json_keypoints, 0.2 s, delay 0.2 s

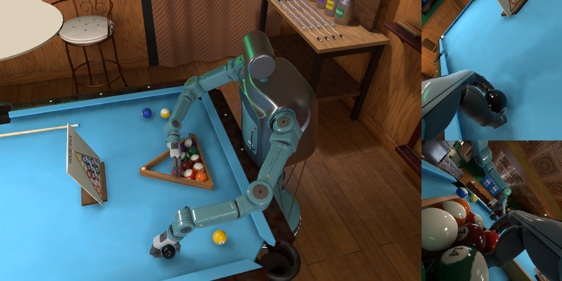R 509 49 790, 10 49 -86, 16 85 50, 53, tips 15 12 124, 21 80 125, 4 80 125. L 631 442 788, -17 3 -98, -97 17 17, 57, tips 15 -11 124, 21 -82 125, 4 -82 126. Base. Camera 684 1186 2063, -20 -70 -68, -96 27 1
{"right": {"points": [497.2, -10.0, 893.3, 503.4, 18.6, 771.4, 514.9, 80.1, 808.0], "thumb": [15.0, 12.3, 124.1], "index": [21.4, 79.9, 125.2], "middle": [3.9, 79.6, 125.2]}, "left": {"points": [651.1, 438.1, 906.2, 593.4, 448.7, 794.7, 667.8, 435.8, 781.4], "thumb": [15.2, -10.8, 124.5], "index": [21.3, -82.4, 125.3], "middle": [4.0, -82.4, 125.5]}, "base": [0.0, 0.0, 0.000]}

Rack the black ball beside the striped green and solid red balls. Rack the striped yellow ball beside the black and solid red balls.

{"right": {"points": [495.9, -14.2, 907.2, 501.6, 11.2, 783.4, 514.2, 79.1, 823.7], "thumb": [15.0, 7.7, 124.1], "index": [21.3, 84.7, 125.3], "middle": [3.9, 84.4, 125.2]}, "left": {"points": [651.0, 438.3, 906.3, 595.6, 448.4, 794.4, 665.4, 436.3, 781.9], "thumb": [15.2, -12.7, 124.5], "index": [21.3, -79.9, 125.3], "middle": [4.0, -77.1, 125.6]}}
